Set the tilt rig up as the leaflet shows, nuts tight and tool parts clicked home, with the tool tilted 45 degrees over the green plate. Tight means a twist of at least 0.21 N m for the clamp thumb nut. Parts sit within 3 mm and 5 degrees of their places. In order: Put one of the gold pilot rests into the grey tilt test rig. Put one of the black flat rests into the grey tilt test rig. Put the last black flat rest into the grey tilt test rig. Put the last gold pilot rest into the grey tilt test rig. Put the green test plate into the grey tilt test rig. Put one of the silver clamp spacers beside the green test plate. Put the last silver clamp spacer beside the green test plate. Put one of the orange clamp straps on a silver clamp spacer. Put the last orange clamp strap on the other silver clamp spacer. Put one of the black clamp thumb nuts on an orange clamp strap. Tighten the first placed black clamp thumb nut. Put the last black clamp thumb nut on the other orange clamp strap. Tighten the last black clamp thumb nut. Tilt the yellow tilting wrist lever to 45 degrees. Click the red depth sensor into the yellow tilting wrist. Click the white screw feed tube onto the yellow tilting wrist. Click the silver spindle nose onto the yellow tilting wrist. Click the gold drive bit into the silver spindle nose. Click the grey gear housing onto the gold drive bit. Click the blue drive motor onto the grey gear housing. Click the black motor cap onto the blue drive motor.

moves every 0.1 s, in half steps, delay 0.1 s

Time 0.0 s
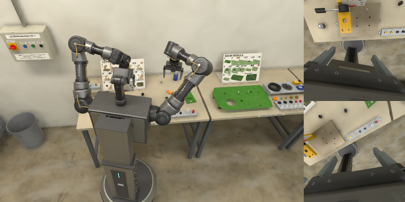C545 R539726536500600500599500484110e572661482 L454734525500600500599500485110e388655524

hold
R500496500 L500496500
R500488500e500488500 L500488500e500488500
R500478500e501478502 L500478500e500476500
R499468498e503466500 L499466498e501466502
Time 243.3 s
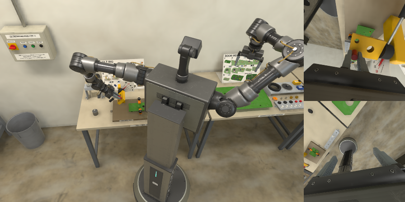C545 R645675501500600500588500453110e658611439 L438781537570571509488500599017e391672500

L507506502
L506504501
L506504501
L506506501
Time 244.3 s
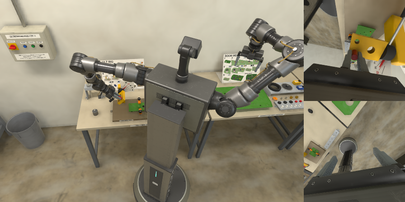C545 R645675501500600500588500453110e658611440 L439782537570571509488500599017e391673501

hold
hold
hold
L501502502
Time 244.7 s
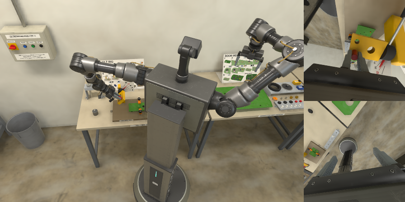C545 R645675501500600500588500453110e658611439 L439782537570571509488500599017e391673501

L503504503
L504504502
L505506503
hold
L507508502
L508510504
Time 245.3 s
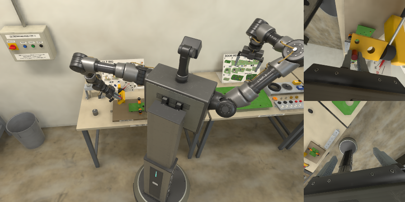C545 R645675501500600500588500453110e658611440 L439782537570571509488500599017e391673501

L510510502
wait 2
L507506502
L501504502
L501502502
L498500501
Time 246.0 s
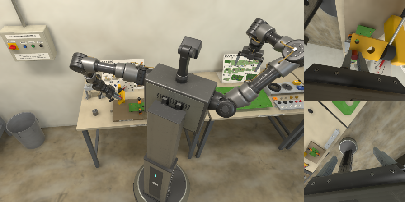C545 R645675501500600500588500453110e658611439 L439782537570571509488500599017e392673501

hold
hold
L500500503499500498514
L500500503499500498511
hold
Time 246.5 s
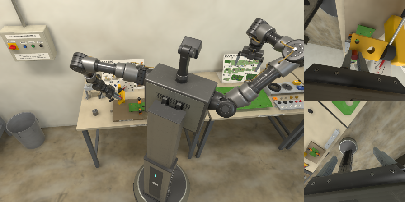C545 R645675501500600500588500453110e658611439 L439782537571570508488500599022e392673501

hold
hold
hold
L493494498
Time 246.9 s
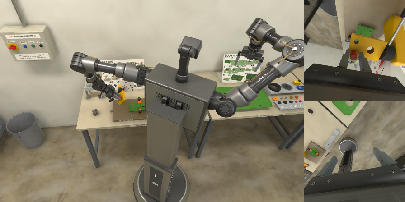C545 R645675501500600500588500453110e658611439 L439782538571570508488501599028e392673501

L482482497
L478466495
L485454494
L519458495
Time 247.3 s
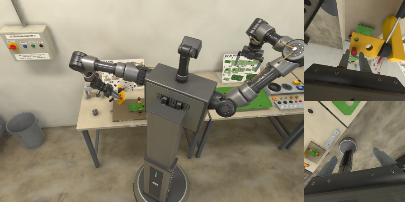C545 R645675501500600500588500453110e658611440 L435776537571570508488500599028e392668498

L568478498
L605496502502500499507e498516507
L616508506e495532519
L614512507500500500500e496536537
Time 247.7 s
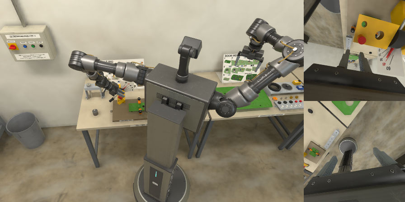C545 R645675501500600500588500453110e658611440 L454773537571570509488500599029e392669499

L612516504e502544556
L611518502e505550566
L613518506
L612518507500500503500
